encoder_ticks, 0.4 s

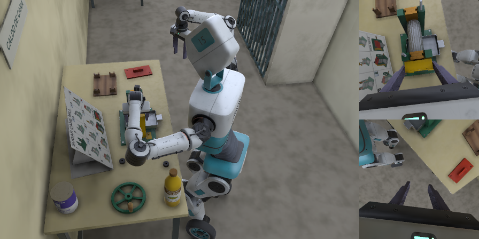R joints 141 65 -109 108 -61 110 -24, 359 -330 1085, 0 0 -100, 93 -36 0, 62. L joints 115 56 -100 122 -76 69 7, 415 137 966, 19 -32 -93, -86 -51 0, 90. Torso joints 294. Base. Camera -179 1175 2251, 22 -64 -73, -93 -37 4
3656,2786,810,3273,1357,3299,1770,62,3351,2680,905,3441,1189,2836,2124,90,294,0,0,2048

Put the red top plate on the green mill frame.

3636,2773,812,3228,1335,3280,1758,55,3406,2671,921,3411,1253,2877,2109,90,292,0,0,2048
